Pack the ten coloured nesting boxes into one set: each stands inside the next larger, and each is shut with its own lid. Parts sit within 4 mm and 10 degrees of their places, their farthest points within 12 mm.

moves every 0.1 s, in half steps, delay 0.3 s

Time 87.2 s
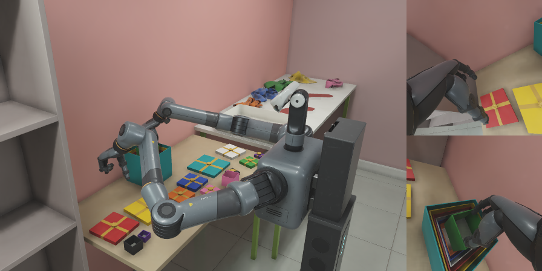C525 R432696637499600499400499491040t516509624i527586625m506544575r487540567e542664624 L414679545500600500594500466062t514514621i527415626m506456575r487460567e474669461

R500518500
R500530500
R500544500
R500564500
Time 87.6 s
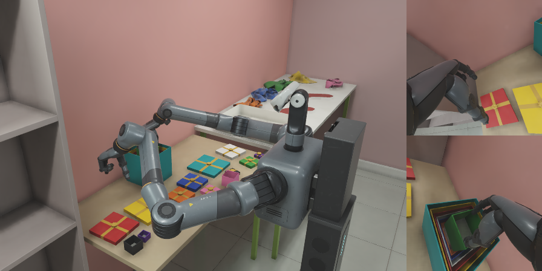C525 R432698637500600499400499491040t516509624i527586625m506544575r487540567e543665625 L414679545500600500594500466062t514514621i527415626m506456575r487460567e474669461

R500574500
R503566499
R502546501
R500528500
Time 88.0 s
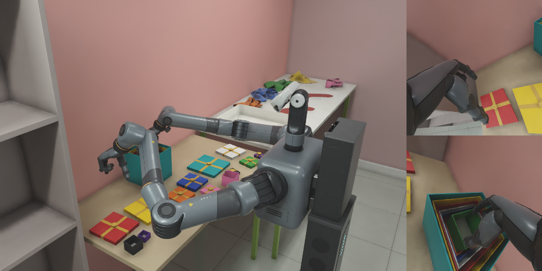C525 R432709637500600499400500491040t516509624i527586625m506544575r487540567e543670625 L415679545500600500594500466062t514514621i527415626m506456575r487460567e474669461

R500518500
R501510498
hold
hold
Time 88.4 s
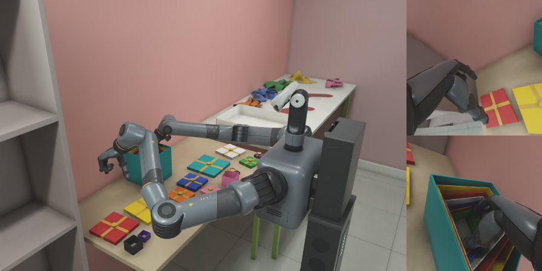C525 R432718637500600499400499491040t516509624i527586625m506544575r487540567e544675624 L414679545500600500594500466062t514514621i527415626m506456575r487460567e474669461

Rt501504500i500493500
Rt502513500i499488500
Rt502512500
hold
hold
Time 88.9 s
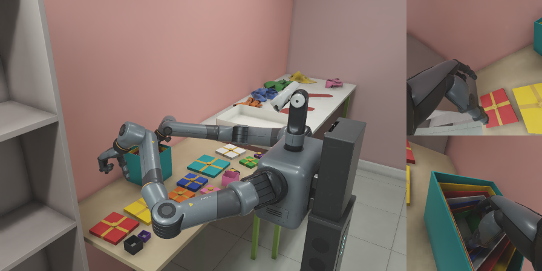C525 R432719637499600499400499491039t516509624i527586625m506544575r487540567e544675624 L415679545500600500594500466062t514514621i527415626m506456575r487460567e474669461

hold
hold
hold
hold
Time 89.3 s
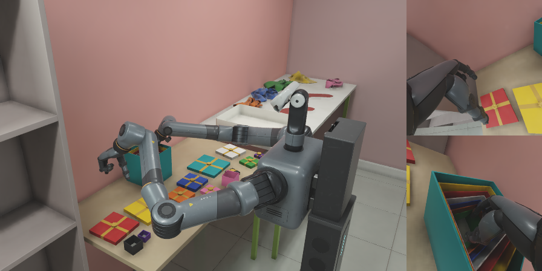C525 R432719637500600499400499491021t518521624i526574625m506544575r487540567e544675624 L414679545500600500594500466062t514514621i527415626m506456575r487460567e474669461

R500478500t499502500i500495500
R503454502t499507499i499492499m500500499r500500499
R513428506500502500500t499501500i500498500m500500499r500500499
R527414510500506500500t500505499i500495499
R547414520500512500500t500499500i500501500m500500501r500500501e544478554
R567426528499518497500r500500501e561484561
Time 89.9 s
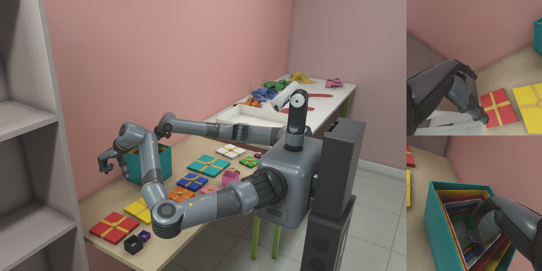C525 R433713637500600499400499491015t517525623i526569625m506544575r487540566e544674625 L414679545500600500594500466062t514514621i527415626m506456575r487460567e474669461

R585446534499522497500e574500563
R594462538498526499500
R599480541498530499500
R601492542498532499500
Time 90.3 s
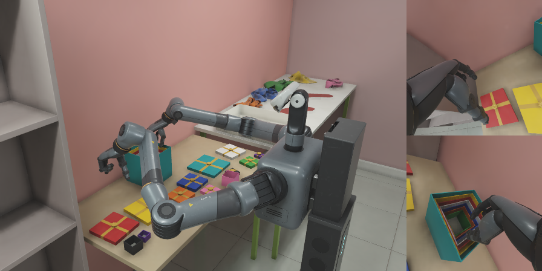C525 R444696641500600499400500501015t517525623i526569624m506544575r487540567e553670635 L414679545500600500594500466062t514514621i527415626m506456575r487460567e474669461

R601504542499534497500
R601510542499534497500
R599514541501536498500t500499500
R596516539500538500500
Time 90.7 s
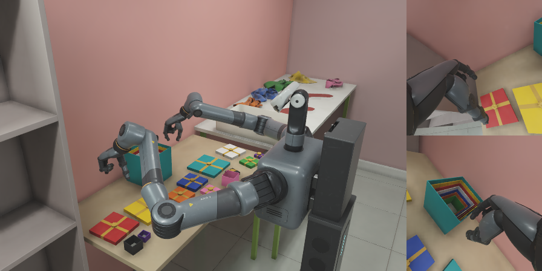C525 R465692650499600499403499523016t517524623i526569625m506544575r487540567e572673646 L415679545500600500594500466062t514514621i527415626m506456575r487460567e474669461

R594518538498538499500e590494511
R593518537499536497500e586488506
R588518536499536497500e579482502
R588518536498538499500
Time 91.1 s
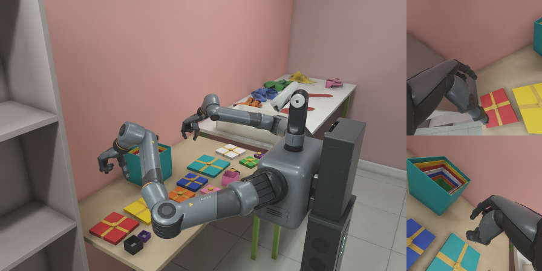C525 R486695658499600500412499548016t517524623i526569625m506544575r487540567e592675651 L415679545500600500594500466062t514514621i527415626m506456575r487460567e474669461

R588516536498538499500
R587516535499536497500
R587516535499536497500
R588518536501536498500
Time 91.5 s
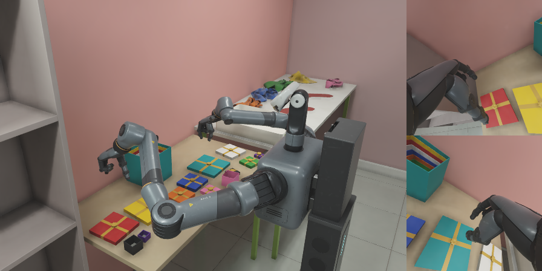C525 R505698665499600499429500570017t517523623i526569625m506544575r487540567e611671651 L414679545500600500594500466062t514514621i527415626m506456575r487460567e474669461

R590518537501536498500
R590516537498536499500e562408465
R576514529498530499500e545416466
R560512521501524498500e535498482
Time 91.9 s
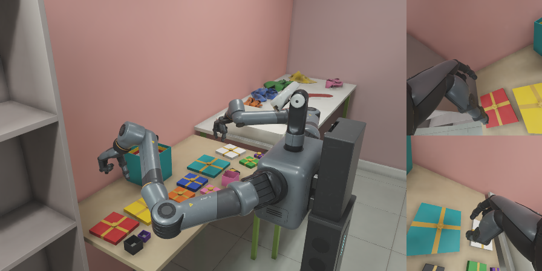C525 R524702673500600500450500587017t517523623i526569625m506544575r487540567e627663648 L414679545500600500594500466062t514514621i527415626m506456575r487460567e474669461

R557514522501522498500e536570492
R573520531498526499500e545586485
R588524536498530499500
R599530538501532498500
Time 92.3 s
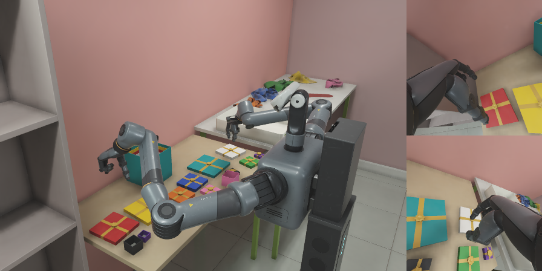C525 R540705678500600500470500595017t517523623i526569625m506544575r487540567e637651642 L414679544500600500594500466062t514514621i527415626m506456575r487460567e474669461

R599536538502532497500
R594544538499528497500
R588552536499526497500
R575558530501522498500e529524469
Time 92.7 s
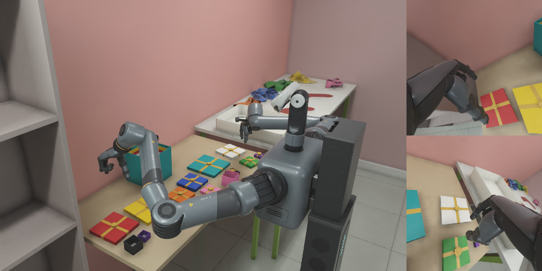C525 R558710686499600499491501600017t517523623i526569625m506544575r487540567e647668637 L415679545500600500594500466062t514514621i527415626m506456575r487460567e474669461

R557560522501516498500e523514474
R536554513500510500500
R517544506
R506528501
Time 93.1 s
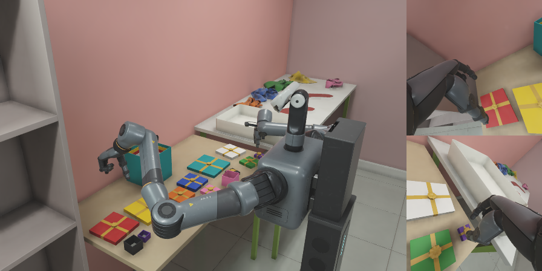C525 R576721693500600499509501600017t517523623i526569625m506544575r487540567e655677629 L415679545500600500594500466062t514514621i527415626m506456575r487460567e474669461

R502512501
hold
hold
hold
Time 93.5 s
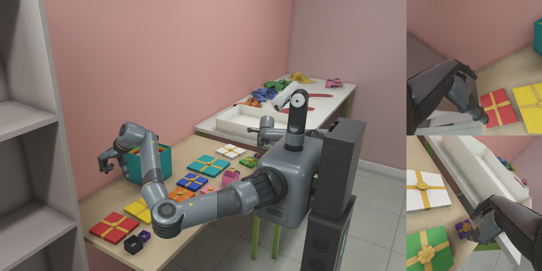C525 R579729694500600499512501599017t517523623i526569625m506544575r487540567e657679626 L415679545500600500594500466062t514514621i527415626m506456575r487460567e474669461

hold
R500504500
R500510500501500498500
R500514500
R500516500
R500516500
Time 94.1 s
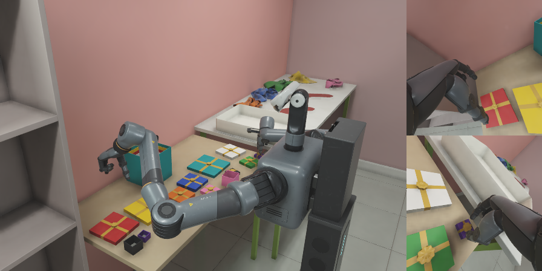C525 R579730694500600499512501599017t517523623i526569625m506544575r487540567e657679626 L415679545500600500594500466062t514514621i527415626m506456575r487460567e474669461

R500514500
hold
hold
hold
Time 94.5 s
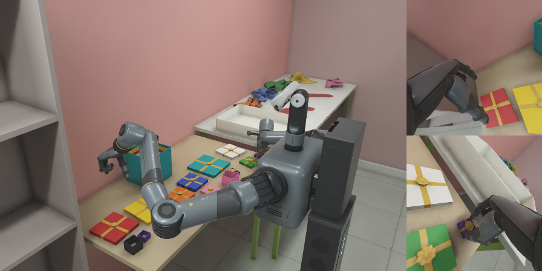C525 R579733694501600500512500599017t517523623i526569625m506544575r487540567e657680626 L415679545500600500594500466062t514514621i527415626m506456575r487460567e474669461

R500500500
Rt500502500i500499500
Rt500504500i500496500
hold
Rt500504500i500496500
Rt500503500i500496500
Rt500503500
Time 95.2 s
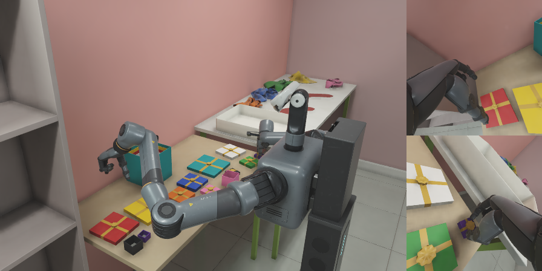C525 R579734694501600500512500599014t517525623i525568625m506544575r487540567e657680626 L415679545500600500594500466062t514514621i527415626m506456575r487460567e474669461

Rt500500499i500499500m500500499
Rt500502499i500498499m500500497r500500498
Rr500500497
Rt501504500i500497499m500500497
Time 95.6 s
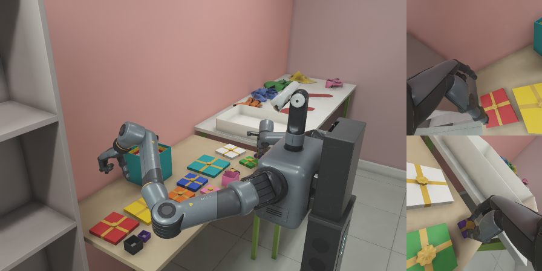C525 R579734694501600500512500599009t517528623i525564625m506544575r487540567e657680626 L415679545500600500594500466062t514514621i527415626m506456575r487460567e474669461

Rm500500497r500500497
Rm500500497
Rr500501498
Rt500503499
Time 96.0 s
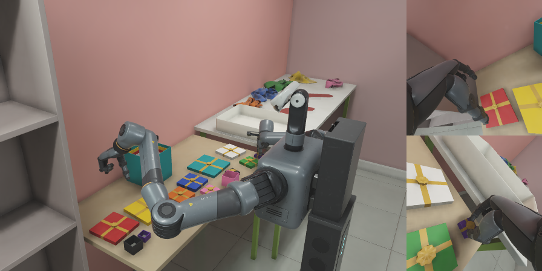C525 R579734694501600500512500599009t517528623i525564624m506544572r487540564e657680626 L415679545500600500594500466062t514514621i527415626m506456575r487460567e474669461

hold
R500498500
R500492500
R500486500
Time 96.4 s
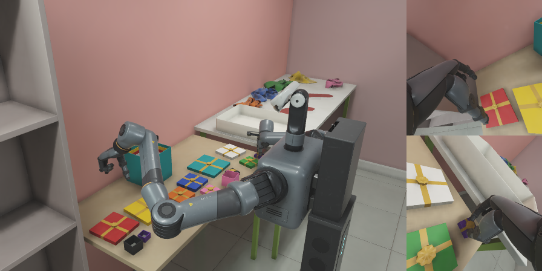C525 R579734694501600500512500599009t517529623i525564624m506544569r487541562e657680626 L415679545500600500594500466062t514514621i527415626m506456575r487460567e474669461

R500476500
R500472500e501490503
R498480499e501490503
R501492498
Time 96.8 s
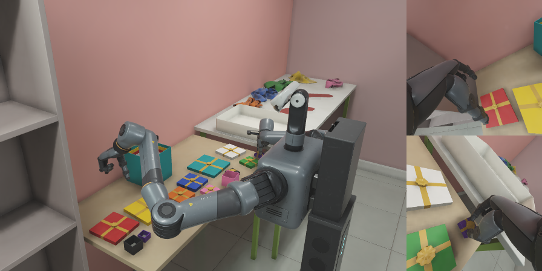C525 R580732694501600500512500599009t516529623i525564624m506544569r487541562e657680626 L415679545500600500594500466062t514514621i527415626m506456575r487460567e474669461

hold
hold
R493484493
R482466484
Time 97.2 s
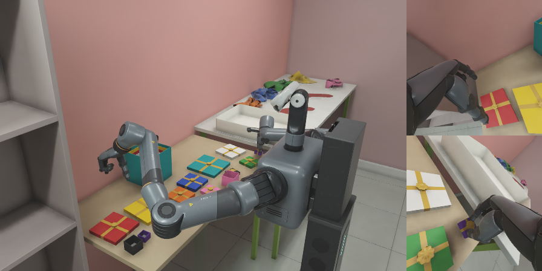C525 R579728694501600500512500599009t516529623i525564624m506544569r487541562e657679626 L414679545500600500594500466062t514514621i527415626m506456575r487460567e474669461

R460458466500494500500
R441460447500488500500e482482522
R428470434500484500500e476478527
R422478428500484500500e467472534
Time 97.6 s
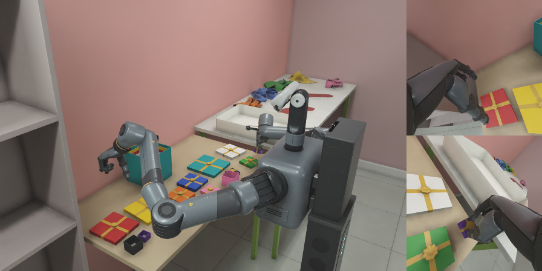C525 R577724692501600500512500599009t516529623i525564624m506544569r487541562e657678627 L415679545500600500594500466062t514514621i527415626m506456575r487460567e474669461

R422486425498482499500e463466536
R422490425497478501500e456462536
R420494424497476501500
R420496424499476502500
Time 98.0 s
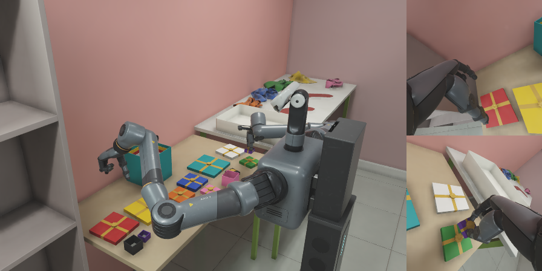C525 R561718678501600500500500600009t516529623i525564624m506544569r487541562e652674633 L415679545500600500594500466062t514514621i527415626m506456575r487460567e474669461

R423498423499474502500
R424498425499474502500
R424498422499472502500t502503500
R422500421497470501500
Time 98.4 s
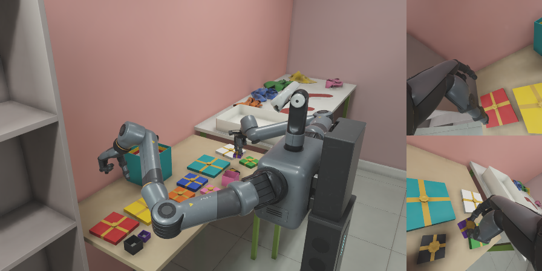C525 R544717662502600500483500599009t516529623i525564624m506544569r487541562e641664641 L415679545500600500594501466062t514514621i527415626m506456575r487460567e474669461

R423500419497468501500
R426500418499468502500
R429500418500470500500
R429500418500470500500
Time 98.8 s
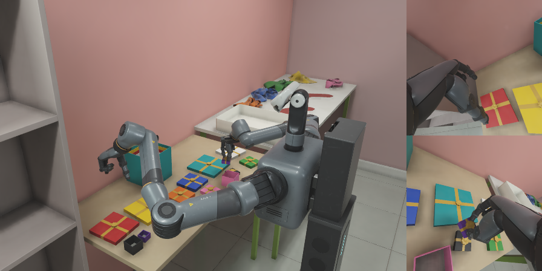C525 R528716645502600500463501593009t518529624i525564624m506544569r487541562e627672647 L415679545499600500594501466062t514514621i527415626m506456575r487460567e474669461

R429500418499468502500
R430500416497466501500
R433500415497468501500
R434500414499468502500e417512486
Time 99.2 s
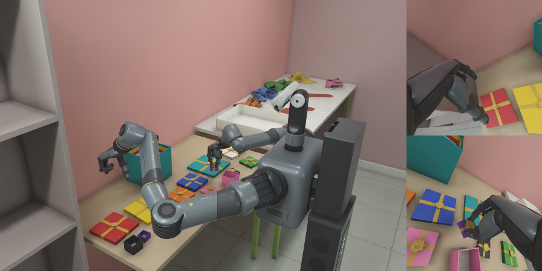C525 R512716628502600500443501582009t518529624i525564624m506544569r487541562e608684649 L415679545500600500594500466062t514514621i527415626m506456575r487460567e474669461

R435500412499468502500
R436500413500468500500
R438500414500468500500
R439498412499468502500
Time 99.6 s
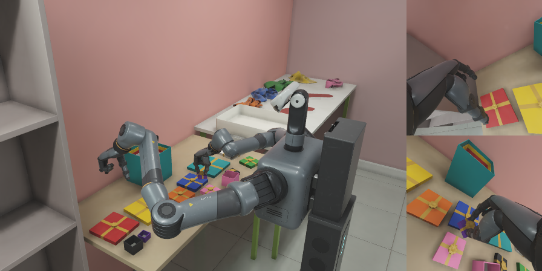C525 R497717610502600500424501565009t518529624i525564624m506544569r487541562e590689646 L415679545500600500594500466062t514514621i527415626m506456575r487460567e474669461

R438498410497470501500
R440500411497472501500e428496460
R441500409499472502500e431490459
R442500407499472502500t500503499e434490454
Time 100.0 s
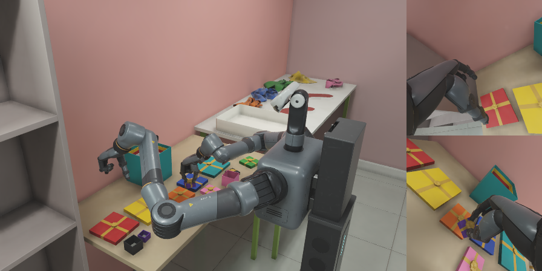C525 R484717591502600500411502546009t518529624i525564624m506544569r487541562e572690640 L414679545500600500594500466062t514514621i527415626m506456575r487460567e474669461

R444500408497474501500e437490449
R444500408497474501500
R445502407499476502500
R445502407499478502500
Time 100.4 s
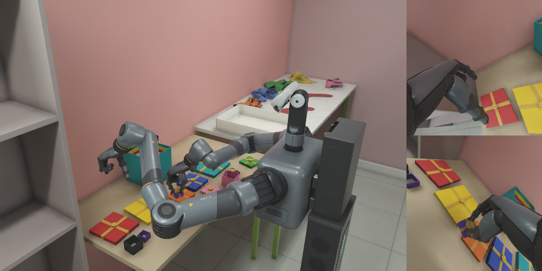C525 R471717571503600501404502527009t517529623i525564624m506544569r487541562e557689631 L414679545500600500594500466062t514514621i527415626m506456575r487460567e474669461

R447504408499480502500
R447508408497482501500
R447512408497484501500e458482424
R449514412499486502500e462478422
